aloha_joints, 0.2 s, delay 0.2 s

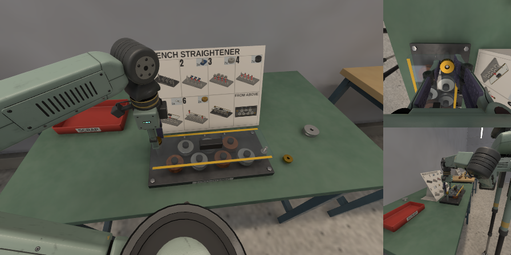R joints -84 111 68 132 61 91 -141, 539 65 105, 0 1 -100, 100 -1 0, 29. Torso joints 617. Base. Head -7 49. Camera 234 -9 494, 66 -8 -75, -12 -99 0
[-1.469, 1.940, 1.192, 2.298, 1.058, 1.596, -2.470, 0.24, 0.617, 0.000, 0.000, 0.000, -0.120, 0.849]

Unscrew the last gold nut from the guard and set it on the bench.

[-1.475, 1.952, 1.199, 2.303, 1.050, 1.579, -2.678, 0.15, 0.618, 0.000, 0.000, 0.000, -0.121, 0.848]
